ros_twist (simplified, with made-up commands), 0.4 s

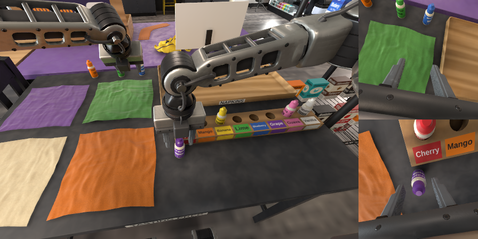R 355 -44 72, 0 0 -100, 0 -100 0, 52. L 626 92 147, 57 1 -82, 0 -100 -1, 51. Base. Head -8 48. Camera 118 -11 427, 66 -9 -74, -14 -99 0

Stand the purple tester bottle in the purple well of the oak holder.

right_twist: {linear: {x: 0.000, y: -0.001, z: -0.058}, angular: {x: 0.00, y: 0.00, z: 0.00}}
right_gripper: {position: 0.052}
left_twist: {linear: {x: 0.000, y: 0.000, z: 0.000}, angular: {x: 0.00, y: 0.00, z: 0.00}}
left_gripper: {position: 0.051}
cmd_vel: {linear: {x: 0.000, y: 0.000}, angular: {z: 0.000}}
head: {pan: 0.00, tilt: 0.00}
